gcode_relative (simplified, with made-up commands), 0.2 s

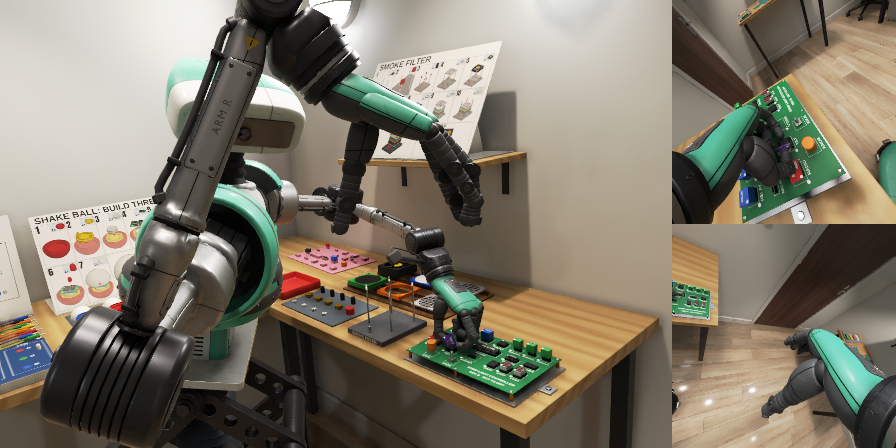R 299 -434 384, 0 -1 -100, 100 0 0, 96, tips 15 -12 123, 21 106 124, 4 106 125, -13 107 122, -28 104 102. L 457 -18 25, -13 -11 -98, -55 84 -2, 8, tips 17 -31 106, 18 -64 108, 7 -43 69, -10 -41 62, -21 -40 57. Base. Camera 216 -901 486, 4 98 -21, 99 -6 -9

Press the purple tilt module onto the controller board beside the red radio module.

T2 G91 G1 X0.0 Y0.0 Z0.0 A0.0 B0.0 C0.0 S16.1
T2 M100 (thumb) 0.4 2.8 0.1
T2 M100 (middle) -1.0 0.0 4.1
T2 M100 (ring) 0.0 1.1 0.3
T2 M100 (little) -0.3 0.0 1.4
